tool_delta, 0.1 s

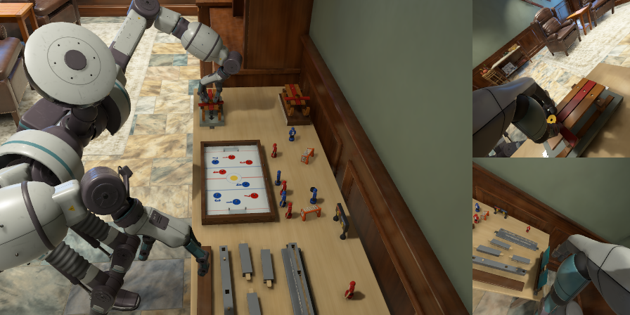R -134 759 562, 0 100 0, 99 0 -16, 119, tips 21 -14 152, 30 130 154, 6 130 155. L -110 1015 1725, -1 100 0, 97 1 -23, 21, tips 22 -36 153, 34 -78 154, 9 -78 154. Base. Camera 1127, 1 63 78, 100 -2 0

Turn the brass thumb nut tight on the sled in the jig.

R499500500t500500500i500500500m500500500 L500500498500500543509t500505500i500494500m500493500 B500500500
